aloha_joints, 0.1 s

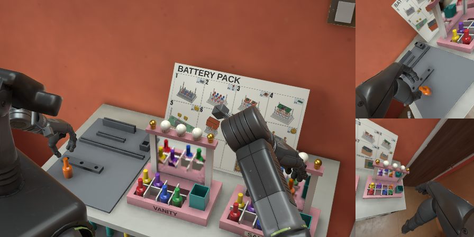R joints 105 63 -73 117 -107 98 -116, 457 -291 344, 0 0 -100, 96 -26 0, 96, tips 15 -12 123, 21 106 124, 4 106 125, -13 107 122, -28 104 102. L joints 112 101 -122 137 50 -55 49, 342 372 123, 1 0 -100, -100 -3 -1, 27, tips 15 -26 124, 24 -67 126, 7 -68 125, -10 -40 66, -21 -39 60. Torso joints 266. Camera -201 -626 1039, 59 55 -59, 68 -73 -1
[1.950, 1.767, -2.129, 2.383, 0.869, -0.968, 0.859, 0.28, 0.015, -0.026, 0.124, 0.024, -0.067, 0.126, 0.007, -0.068, 0.125, -0.010, -0.040, 0.066, -0.021, -0.039, 0.060, 1.838, 1.096, -1.283, 2.038, -1.876, 1.704, -2.022, 1.00, 0.015, -0.012, 0.123, 0.021, 0.106, 0.124, 0.004, 0.106, 0.125, -0.013, 0.107, 0.122, -0.028, 0.104, 0.102, 0.266]

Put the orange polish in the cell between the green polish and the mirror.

[1.936, 1.772, -2.159, 2.366, 0.835, -0.933, 0.858, 0.28, 0.015, -0.026, 0.125, 0.024, -0.067, 0.126, 0.007, -0.068, 0.126, -0.010, -0.040, 0.066, -0.021, -0.039, 0.060, 1.840, 1.095, -1.282, 2.038, -1.876, 1.705, -2.022, 1.00, 0.015, -0.012, 0.123, 0.021, 0.106, 0.124, 0.004, 0.106, 0.125, -0.013, 0.107, 0.122, -0.028, 0.104, 0.102, 0.266]
